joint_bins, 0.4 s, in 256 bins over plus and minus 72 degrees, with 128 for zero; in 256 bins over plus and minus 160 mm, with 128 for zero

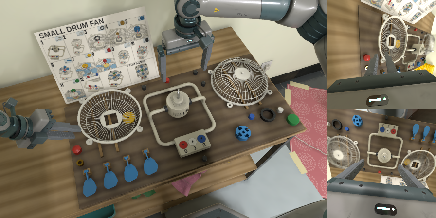R joints 105 13 -86 87 -76 98 -105, 603 8 252, 0 0 -100, 0 100 0, 128. L joints -52 114 33 94 140 -53 13, 590 416 110, 14 -55 -82, 19 -80 57, 26. Torso joints 635. Base. Camera 149 220 849, 49 -15 -86, -33 -94 -2

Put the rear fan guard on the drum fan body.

128 128 128 128 128 128 128 255 122 130 131 123 134 129 123 52 128 128 128 128
